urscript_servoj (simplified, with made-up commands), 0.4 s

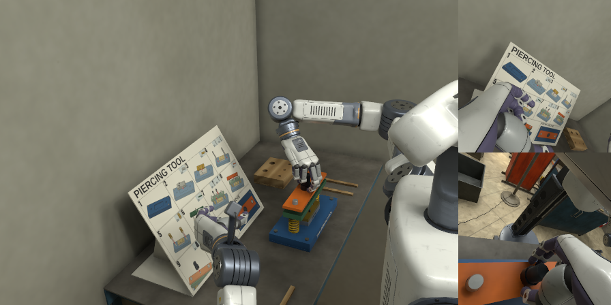R joints 51 93 -47 97 124 -115 -120, 315 -493 957, 1 0 -100, -68 73 -1, 37, tips 15 21 124, 24 73 125, 6 73 125, -10 40 66, -22 39 59. L joints 47 12 -52 117 34 -50 101, 462 -178 1053, -16 -96 -21, -99 16 1, 47, tips 15 -5 124, 15 -89 126, 6 -43 74, -10 -40 67, -21 -39 60. Torso joints 615. Base. Camera 218 643 1632, 24 -86 -45, -97 -24 -6
right: servoj([0.8870, 1.6235, -0.8116, 1.6930, 2.1563, -2.0084, -2.0981])
right: rq_move(156)
right: set_thumb([0.015, 0.021, 0.124])
right: set_index([0.024, 0.073, 0.125])
right: set_middle([0.006, 0.073, 0.125])
right: set_ring([-0.010, 0.040, 0.066])
right: set_little([-0.022, 0.039, 0.059])
left: servoj([0.8200, 0.2150, -0.9050, 2.0488, 0.6021, -0.8757, 1.7601])
left: rq_move(131)
left: set_thumb([0.015, -0.005, 0.124])
left: set_index([0.015, -0.089, 0.126])
left: set_middle([0.006, -0.043, 0.074])
left: set_ring([-0.010, -0.040, 0.067])
left: set_little([-0.021, -0.039, 0.060])
set_torso([0.615])
set_base([0.000, 0.000, 0.0000])

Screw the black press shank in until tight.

right: servoj([0.2873, 1.6505, -0.2571, 1.6984, 2.1558, -2.0055, -2.1867])
right: set_thumb([0.015, 0.020, 0.124])
right: set_middle([0.007, 0.074, 0.125])
right: set_little([-0.021, 0.039, 0.059])
left: servoj([0.8311, 0.2045, -0.9286, 2.0357, 0.6034, -0.8755, 1.7542])
left: set_thumb([0.015, -0.004, 0.124])
set_base([0.000, 0.000, 0.0002])
